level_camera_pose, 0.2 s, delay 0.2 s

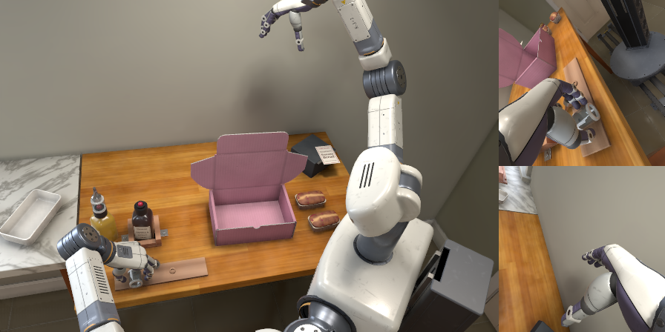R 136 546 1051, 0 100 0, -85 0 52, 96, tips 15 -12 123, 21 106 124, 4 106 125, -13 107 122, -28 104 102. L -216 1020 590, -3 99 10, -96 0 -29, 44, tips 15 -17 124, 24 -77 125, 6 -76 125, -10 -40 66, -21 -39 60. Base. Camera 1900, 6 70 71, 100 -9 0
R534636513500600500415500552096t500500500i500500500m500500500r500500500l500500500 L446755398497599510404500471044t500500500i500500500m500500500r500500500l500500500 B500500500

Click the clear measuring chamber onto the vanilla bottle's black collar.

L446755398497599510404500471032t500493500i500507500m500507500
